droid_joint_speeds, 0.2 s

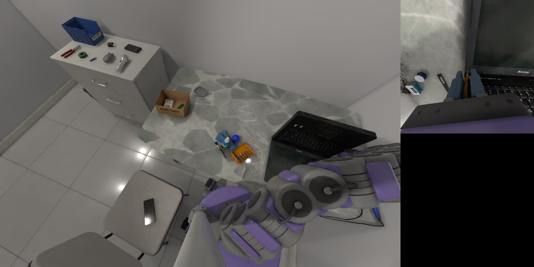R joints 8 21 21 12 -7 19 -69, 601 -349 59, 21 4 -98, -43 90 -5, 19. Torso joints 17. Base. Camera 25 173 796, 38 24 -89, 54 -84 0

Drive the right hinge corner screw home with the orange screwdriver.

[0.21, -0.02, -0.11, 0.06, 0.11, -0.07, -1.51, 1.00, 0.000, 0.000, 0.000, 0.00]
